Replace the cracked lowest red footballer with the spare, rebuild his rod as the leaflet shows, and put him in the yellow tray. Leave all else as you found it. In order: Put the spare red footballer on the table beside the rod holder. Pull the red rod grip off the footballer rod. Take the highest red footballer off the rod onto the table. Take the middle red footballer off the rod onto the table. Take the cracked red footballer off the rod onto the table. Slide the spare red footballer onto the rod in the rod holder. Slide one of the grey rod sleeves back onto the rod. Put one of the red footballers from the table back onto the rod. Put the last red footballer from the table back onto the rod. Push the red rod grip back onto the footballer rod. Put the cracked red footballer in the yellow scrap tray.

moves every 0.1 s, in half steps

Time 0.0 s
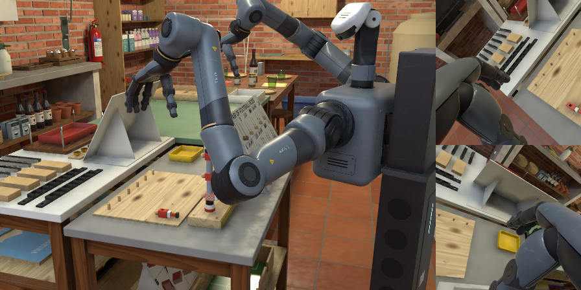C517 R501544611500600500422500562096t517487622i529606624m506607625r482607621e584525650 L459556516500600500578500438096t517513622i529394623m506393625r482393621e507582461

hold
Rm500498500
Rm500481499r501490501
Rm500456486r504458495
Ri500499500m500445464r505437468
Rm500459457r504449449
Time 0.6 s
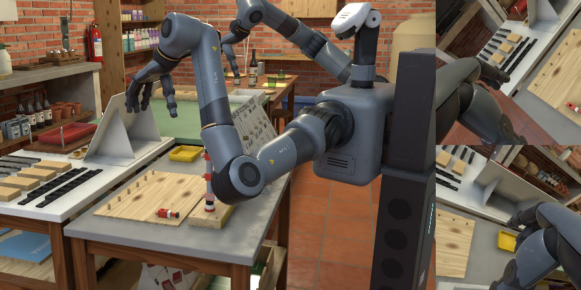C517 R501544611500600500422500562076t517487622i529605624m506554600r487551603e584525650 L459556516500600500578500438096t517513622i529394623m506393625r482393621e507582461

Rr501477454
hold
Rm500499494r500500492
Rm500500495
R500494500 L500494500
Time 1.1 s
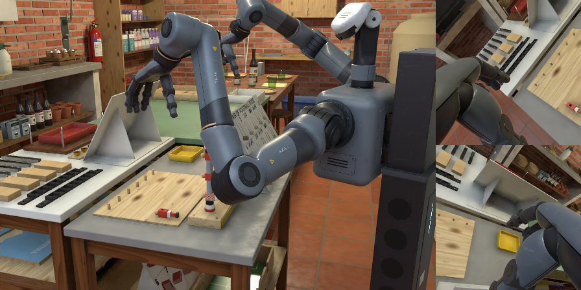C517 R501543611500600500422500562071t517487622i529605624m506544576r487540567e584525650 L459556516500600500578500438096t517513622i529394623m506393625r482393621e507582461

R500482500e500482500 L500482500e500482500
R500466500e500464500 L500466500e500466500
R503452499e500456500 L502452501e500454500
R503448499e501454498 L503448499e497450501
R500452500e501456498 L502450501e497452501
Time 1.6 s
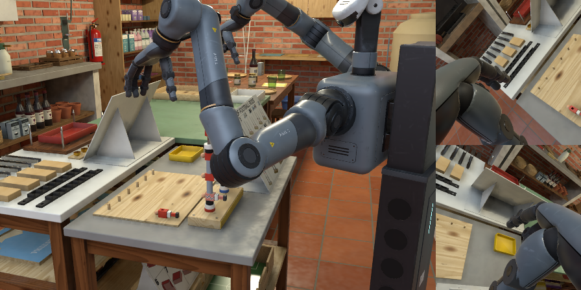C517 R501532611500600500422500562071t517487622i529605624m506544575r487540567e584516649 L459544516500600500578500438096t517513622i529394623m506393625r482393621e507572462

R500458500e500460500 L500458500e500458500
R500460500e500460500 L500462500e500462500
R500464500e502462501 L500464500e502464501
R500474500e500466504 L500474500e504472500
hold
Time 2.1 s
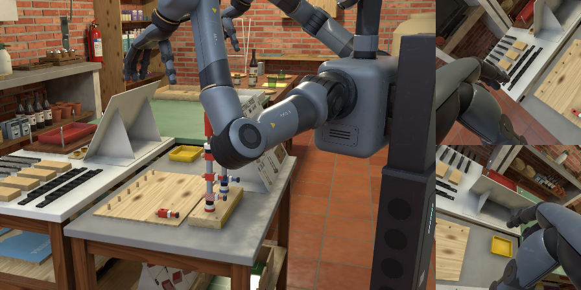C517 R501523610500600500422500562071t517487622i529605624m506544575r487540567e584505650 L459535516500600500578500438096t517513622i529394623m506393625r482393621e507562462

hold
hold
hold
R502498501
B498500499
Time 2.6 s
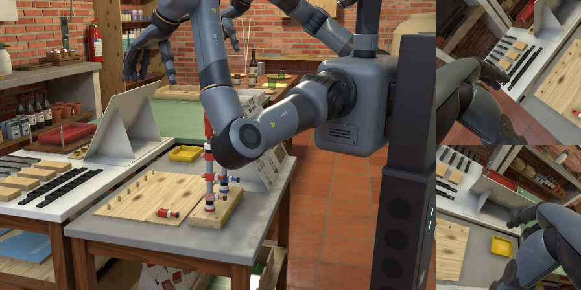C517 R501523611500600500422500562071t517487622i529605624m506544575r487540567e584505650 L459536516500600500578500438096t517513622i529394623m506393625r482393621e508562462

B488500492
B473500481
B460501470
L514492494 B451502464
B448502463
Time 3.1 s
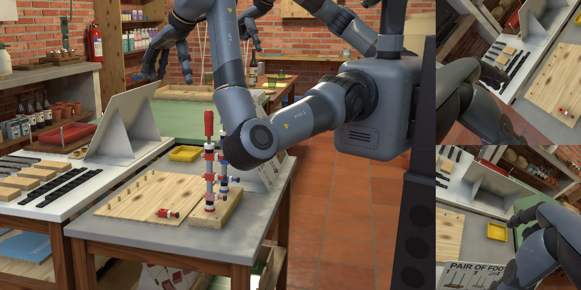C517 R522523608500600500428500569071t517487622i529605624m506544575r487540567e605505641 L472535518500600500572500431096t517513622i529394623m506393625r482393621e514562459

L502498501 B452502468
R495502502 B462501475
B477500486
R491504504 L492504503 B492500498
B500500509
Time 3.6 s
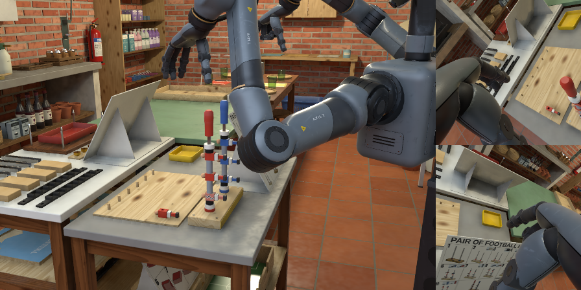C517 R538523604500600500432500574071t517487622i529605624m506544575r487540567e626505630 L481535517500600500567500426096t517513622i529394623m506393625r482393621e520562456

B501500519
B500500531
L505498491 B500500542
R503496490 B500500552
B500500559
